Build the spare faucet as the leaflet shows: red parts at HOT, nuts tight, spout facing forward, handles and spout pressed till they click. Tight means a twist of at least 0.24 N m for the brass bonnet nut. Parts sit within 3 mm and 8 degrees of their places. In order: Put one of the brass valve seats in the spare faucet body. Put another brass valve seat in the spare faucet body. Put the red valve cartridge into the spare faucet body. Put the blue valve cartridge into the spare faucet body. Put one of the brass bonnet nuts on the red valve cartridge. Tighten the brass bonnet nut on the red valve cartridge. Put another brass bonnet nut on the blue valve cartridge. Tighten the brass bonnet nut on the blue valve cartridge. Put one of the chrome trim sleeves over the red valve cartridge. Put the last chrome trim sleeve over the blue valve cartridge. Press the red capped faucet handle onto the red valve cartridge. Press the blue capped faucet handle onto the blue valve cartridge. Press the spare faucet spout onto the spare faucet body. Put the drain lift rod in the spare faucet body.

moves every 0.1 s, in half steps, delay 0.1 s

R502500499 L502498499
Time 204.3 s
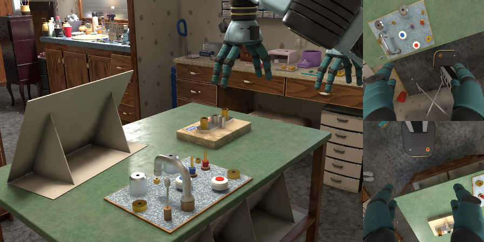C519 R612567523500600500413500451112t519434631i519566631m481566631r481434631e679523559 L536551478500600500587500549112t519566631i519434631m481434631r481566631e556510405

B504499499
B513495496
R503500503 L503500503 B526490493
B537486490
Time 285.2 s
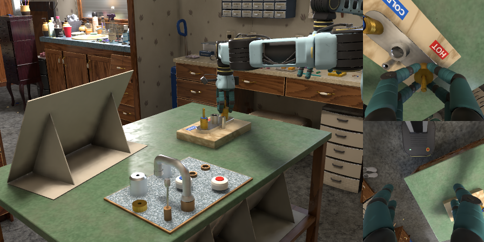C519 R612567565500600500410500457112t519434631i519566631m481566631r481434631e681523597 L538608598500600500514500599010t520513629i519487629m481490628r481512629e545544522

L502496499502588500500t498479489m501529480
L502496499500572500500
L502496499500566500500
L502496499500566500500
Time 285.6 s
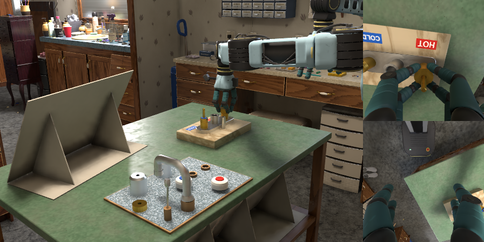C519 R612567565500600500410500457112t519434631i519566631m481566631r481434631e681523597 L538608598500600500560500580010t520514629i519487629m481490628r481512629e545544522

L504496499500566500500
L504496499500566500500
L504496499500564500500
L504496499500564500500
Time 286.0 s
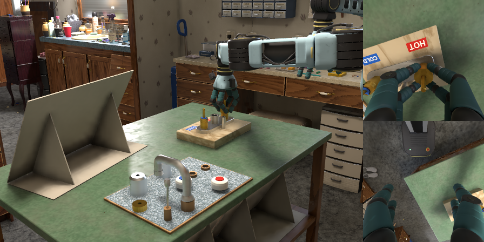C519 R612567565500600500410500457112t519434631i519566631m481566631r481434631e681523597 L538608598500600500586500550010t520513629i519487629m481490628r481511629e545544522

L504496499500564500500
L504496499500566500500
L504496499498566500500i501533479m501528481r501468478
L504496499498566500500
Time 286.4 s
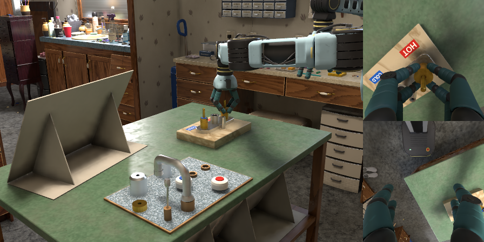C519 R612567565500600500410500457112t519434631i519566631m481566631r481434631e681523597 L538608598500600501599500513011t520513629i519486629m481491628r481511629e545544522

L504496501500564500500i501534478m501526482r501473481e504494509
L506496501500552500500i501534479m501525483r501473482
L506496501500538500500i501534478m501525483r501473481
L504498499500492500500i501534478m501524483r501473481
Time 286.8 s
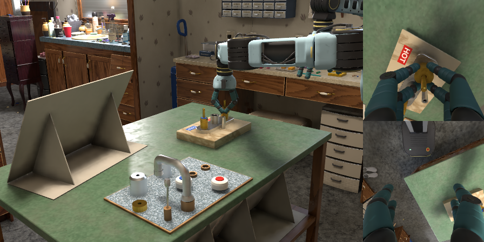C519 R612567565500600500410500457112t519434631i519566631m481566631r481434631e681523597 L538608598500600501597500474011t521513628i519486629m481494628r481508627e544543522

Li501534478m502524483r501473481
Li502534478m502524484r502474482
Li502534478m502523484r502475482
Li502534478m502523484r502475483
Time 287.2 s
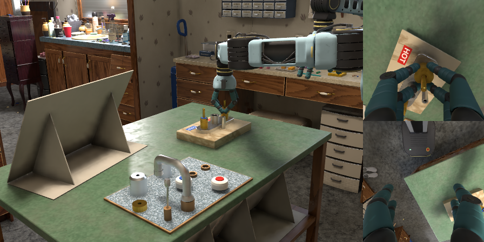C519 R612567565500600500410500457112t519434631i519566631m481566631r481434631e681523597 L538608598500600502598500479011t521513628i519486629m481494627r481507627e544543521

L504498501498502500500i502534478m502523484r502475483
L504498501498512500500i502534478m502523484r502475483
L504498501498520500500i502534478m502523484r502475483
L504498501498518501500t496480489i502534478m502523485r502475483
